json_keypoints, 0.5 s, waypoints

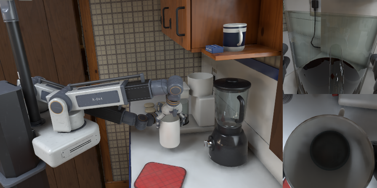R 374 -516 147, 22 32 -92, 82 -57 0, 92, tips 0 -57 146, 12 51 147, -12 53 147. L 597 -405 101, 96 -27 -5, -27 -96 1, 126, tips 0 75 145, 12 -74 147, -12 -74 147. Camera -459 -1142 686, 68 65 -34, 67 -74 -7
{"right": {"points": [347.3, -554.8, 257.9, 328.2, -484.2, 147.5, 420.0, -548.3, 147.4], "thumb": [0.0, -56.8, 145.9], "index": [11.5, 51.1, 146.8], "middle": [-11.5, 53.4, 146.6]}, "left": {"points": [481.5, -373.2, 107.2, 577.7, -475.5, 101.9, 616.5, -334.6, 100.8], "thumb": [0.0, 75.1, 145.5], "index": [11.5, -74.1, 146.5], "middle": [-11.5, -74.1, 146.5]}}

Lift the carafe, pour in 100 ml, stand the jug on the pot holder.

{"right": {"points": [347.2, -555.0, 259.4, 334.0, -488.7, 149.0, 413.6, -544.2, 148.8], "thumb": [0.0, -27.6, 144.5], "index": [11.5, 27.1, 144.9], "middle": [-11.5, 27.5, 144.8]}, "left": {"points": [481.6, -373.1, 107.3, 580.1, -467.0, 101.9, 614.2, -343.0, 101.0], "thumb": [0.0, 62.6, 145.5], "index": [11.5, -61.4, 146.6], "middle": [-11.5, -61.4, 146.6]}}
